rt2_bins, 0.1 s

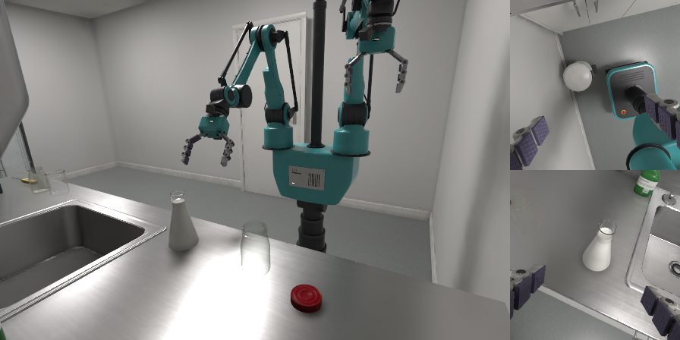R 681 -106 188, 66 17 -73, 24 -97 0, 116. L 414 306 372, 0 0 -100, 0 -100 0, 116. Camera 1255 424 387, -82 -50 -28, -51 86 -4

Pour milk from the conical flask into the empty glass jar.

0 135 127 115 131 117 130 0 128 128 128 128 128 128 0
